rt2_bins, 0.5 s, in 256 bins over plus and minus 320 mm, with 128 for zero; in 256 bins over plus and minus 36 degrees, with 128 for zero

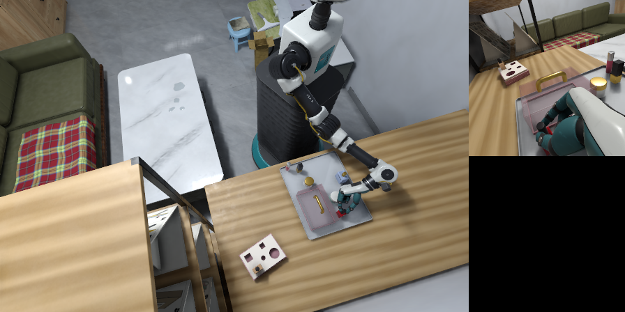R 567 -316 74, 39 -64 -66, -85 -52 0, 3, tips 15 32 124, 16 57 125, 6 44 67, -10 40 59, -21 40 53. Base. Camera 518 -745 1141, -39 20 -90, 63 77 -10

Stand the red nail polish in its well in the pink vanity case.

0 128 128 139 128 128 128 255 128 128 128 128 128 128 128 128 127 128 128 128 128 128 128 128 128 128
